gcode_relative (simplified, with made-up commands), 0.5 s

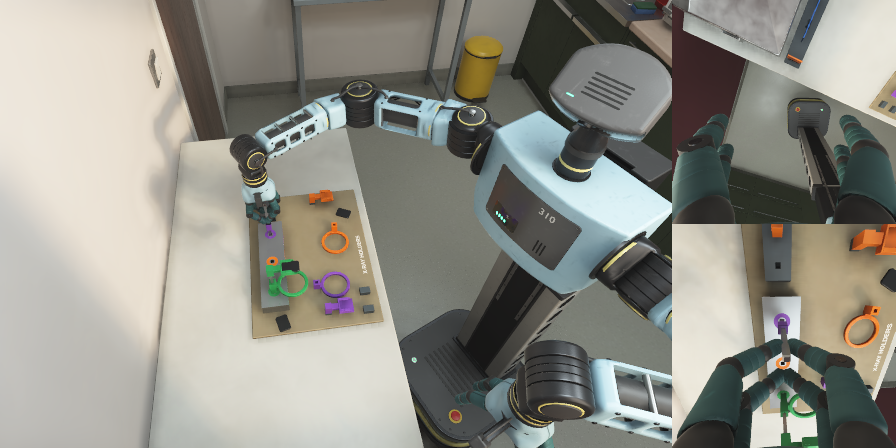R 510 -462 150, -4 3 -100, -92 39 5, 0, tips 19 -7 130, 19 9 131, -19 5 130, -19 -5 130. L 442 264 356, 0 0 -100, 0 -100 0, 112, tips 19 66 131, 19 -66 131, -19 -66 131, -19 66 131. Base. Camera 741 283 1066, -32 -53 -78, -86 52 0

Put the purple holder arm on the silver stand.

T1 G91 G1 X-0.1 Y-0.2 Z-22.1 A0.0 B0.0 C0.0 S0.0
